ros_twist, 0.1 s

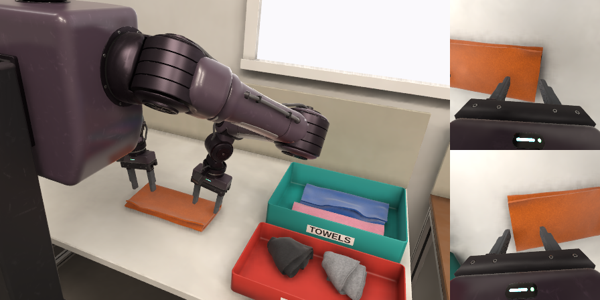R 425 -118 869, 0 17 -99, -1 99 17, 62. L 419 109 869, 0 -17 -99, -1 99 -17, 62. Base. Camera -380 -521 1498, 82 36 -44, 42 -91 5

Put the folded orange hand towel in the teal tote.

right_twist: {linear: {x: -0.003, y: 0.002, z: -0.061}, angular: {x: 0.05, y: 0.04, z: -0.01}}
right_gripper: {position: 0.062}
left_twist: {linear: {x: -0.001, y: 0.000, z: -0.070}, angular: {x: -0.01, y: -0.03, z: -0.04}}
left_gripper: {position: 0.062}
cmd_vel: {linear: {x: 0.000, y: 0.000}, angular: {z: 0.00}}
